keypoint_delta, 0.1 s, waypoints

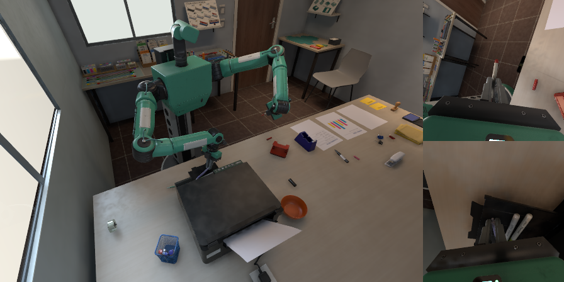R -34 877 756, -18 96 -22, 78 0 -63, 9. L 359 715 1077, -6 65 76, 43 70 -57, 8. Base. Camera 927, -1 67 75, 100 2 0

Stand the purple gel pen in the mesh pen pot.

R500487500507500495494500506 L499499500499498501503505496 B500500500
